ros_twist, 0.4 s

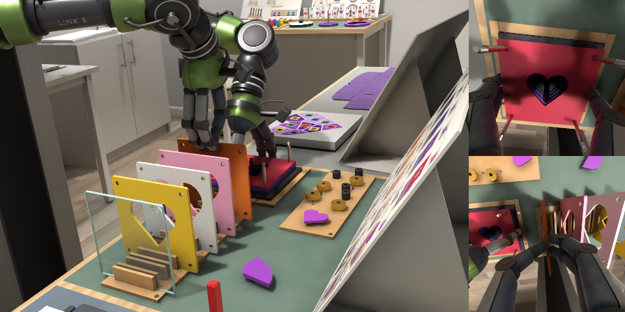R 408 27 138, 0 -7 -100, 0 -100 7, 0, tips 0 -7 144, 12 8 146, -12 7 146. L 398 173 28, 1 2 -100, 0 -100 -2, 125, tips 0 72 145, 12 -71 147, -12 -71 147. Base. Camera 850 -637 414, -48 80 -36, 87 49 -8

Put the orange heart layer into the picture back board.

right_twist: {linear: {x: 0.000, y: 0.000, z: 0.000}, angular: {x: 0.00, y: 0.00, z: 0.00}}
right_gripper: {position: 0.000}
right_thumb: {thumb_x: 0.000, thumb_y: 0.000, thumb_z: 0.000}
right_index: {index_x: 0.000, index_y: 0.000, index_z: 0.000}
right_middle: {middle_x: 0.000, middle_y: 0.000, middle_z: 0.000}
left_twist: {linear: {x: -0.001, y: 0.001, z: 0.001}, angular: {x: -0.02, y: 0.02, z: 0.00}}
left_gripper: {position: 0.123}
left_thumb: {thumb_x: 0.000, thumb_y: 0.086, thumb_z: -0.015}
left_index: {index_x: 0.000, index_y: -0.075, index_z: -0.013}
left_middle: {middle_x: 0.000, middle_y: -0.075, middle_z: -0.013}
cmd_vel: {linear: {x: 0.000, y: 0.000}, angular: {z: 0.000}}
